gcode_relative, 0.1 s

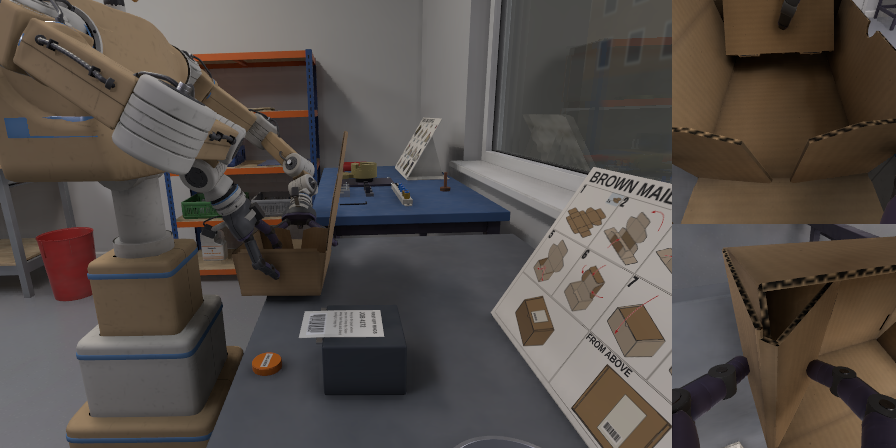R 325 -114 78, 44 27 -85, 3 95 32, 43, tips 0 -35 145, 0 25 145. L 339 79 45, -3 -88 -47, -100 4 0, 126, tips 0 93 136, 0 -99 132. Base. Camera 465 -898 364, -2 97 -26, 100 1 -3

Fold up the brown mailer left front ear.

T1 G91 G1 X0.0 Y0.0 Z0.0 A0.0 B0.0 C0.0 S43.5
T1 M100 (index) 0.0 2.4 0.0
